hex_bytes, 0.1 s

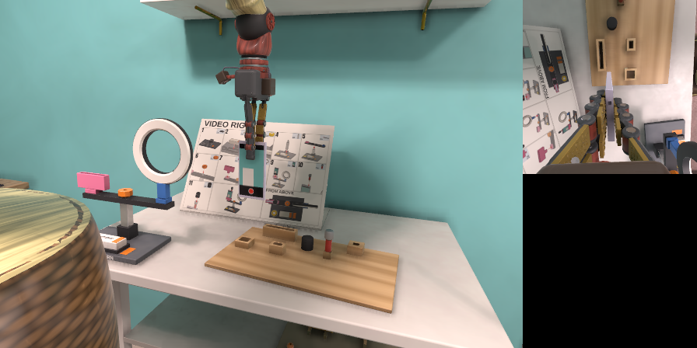R -17 125 802, 1 100 0, -40 1 -92, 8. Camera 1142, 1 22 98, 100 -3 0

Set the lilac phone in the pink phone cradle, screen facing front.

6FD8387828047F87AEFFD
